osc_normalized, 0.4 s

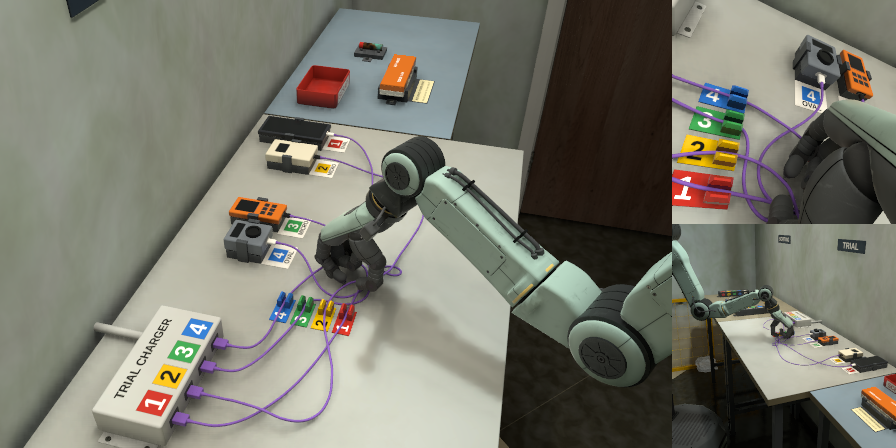R 627 60 859, -21 3 -98, 97 12 -20, 10, tips 22 36 129, 23 78 130, 8 52 89, -14 48 80. Base. Camera 84 643 1620, 56 -55 -62, -70 -71 1

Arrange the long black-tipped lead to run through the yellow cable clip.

[-0.001, 0.003, 0.081, 0.000, -0.010, 0.000, 0.71, 0.000, -0.038, 0.004, -0.001, 0.036, 0.001, 0.000, 0.000, 0.000, 0.000, 0.000, 0.000, 0.000, 0.000, 0.000]
